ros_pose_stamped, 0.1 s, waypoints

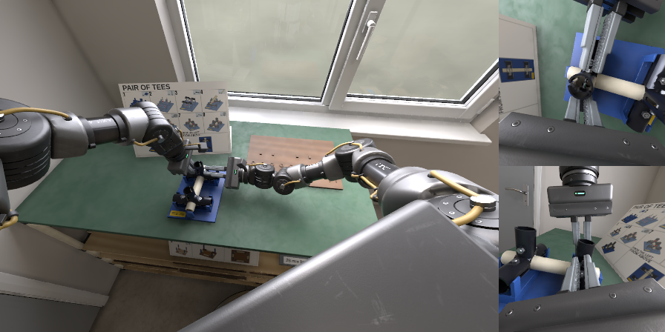R 588 -83 82, 53 85 0, 77 -47 43, 10. L 620 -34 83, 17 -21 -96, -82 51 -26, 8. Base. Camera 120 -32 655, 57 -27 -77, -43 -90 0
right_pose: {position: {x: 0.5881, y: -0.0834, z: 0.0821}, orientation: {x: -0.527, y: -0.473, z: -0.678, w: 0.198}}
right_gripper: {position: 0.0097}
left_pose: {position: {x: 0.6200, y: -0.0339, z: 0.0832}, orientation: {x: -0.477, y: 0.869, z: -0.133, w: 0.027}}
left_gripper: {position: 0.0084}
base: {forward: 0.0000, left: 0.0000, turn_left: 0.000}

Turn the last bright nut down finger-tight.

right_pose: {position: {x: 0.5899, y: -0.0843, z: 0.0821}, orientation: {x: -0.587, y: -0.394, z: -0.644, w: 0.292}}
right_gripper: {position: 0.0089}
left_pose: {position: {x: 0.6202, y: -0.0347, z: 0.0839}, orientation: {x: -0.474, y: 0.870, z: -0.133, w: 0.029}}
left_gripper: {position: 0.0004}
base: {forward: 0.0000, left: -0.0001, turn_left: 0.000}
